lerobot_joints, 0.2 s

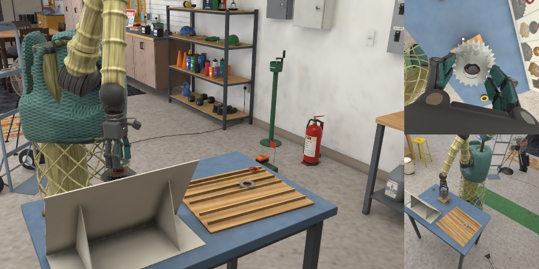R joints 156 10 -52 138 37 -23 100, 342 -556 167, 1 0 -100, -10 -99 0, 74. Torso joints 677. Base. Camera 771 -1744 716, -11 93 -35, 99 12 1
{"j1.pos": 155.8, "j2.pos": 10.1, "j3.pos": -52.2, "j4.pos": 137.8, "j5.pos": 36.8, "j6.pos": -23.2, "j7.pos": 99.8, "grip.pos": 66, "t1.pos": 676.6, "forward.pos": 0.0, "left.pos": 0.0, "turn_left.pos": 0.0}

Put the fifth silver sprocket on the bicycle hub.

{"j1.pos": 155.5, "j2.pos": 10.7, "j3.pos": -52.3, "j4.pos": 137.9, "j5.pos": 36.8, "j6.pos": -22.3, "j7.pos": 99.5, "grip.pos": 56, "t1.pos": 676.6, "forward.pos": 0.1, "left.pos": 0.1, "turn_left.pos": 0.0}
